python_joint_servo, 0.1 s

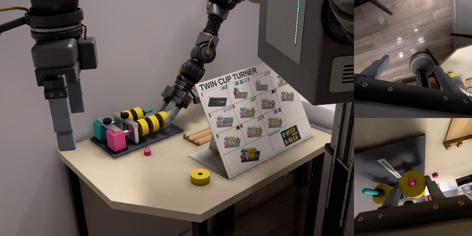R joints 40 82 -105 105 15 -1 63, 384 -464 62, 60 37 -71, -52 85 1, 57. L joints 130 32 -129 89 -76 34 140, 560 332 439, 0 0 -100, 0 -100 0, 110. Torso joints 854. Camera 466 846 668, -9 -90 -42, -99 12 -4
right.servo_j([0.702, 1.427, -1.837, 1.826, 0.260, -0.011, 1.101])
right.gripper.move(0.057)
left.servo_j([2.278, 0.551, -2.256, 1.547, -1.321, 0.593, 2.435])
left.gripper.move(0.110)
torso.move(0.854)

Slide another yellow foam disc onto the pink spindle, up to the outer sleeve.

right.servo_j([0.701, 1.427, -1.836, 1.824, 0.261, -0.010, 1.101])
right.gripper.move(0.068)
